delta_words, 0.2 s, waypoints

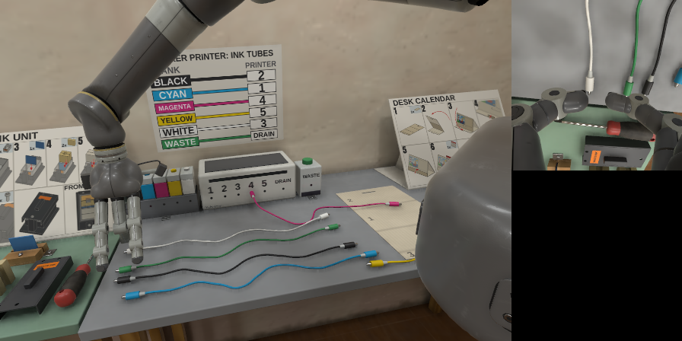R -304 345 537, 1 100 -4, 27 -4 -96, 19, tips 0 -22 158, 30 124 157, 0 20 160, -30 124 157. Base. Camera 405, -2 36 93, 100 6 0

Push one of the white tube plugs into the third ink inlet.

R right 10 down 27 away 8 cw 2 tipleft 1 open 1t500500500i500499501m500501499r500500500 B500500500
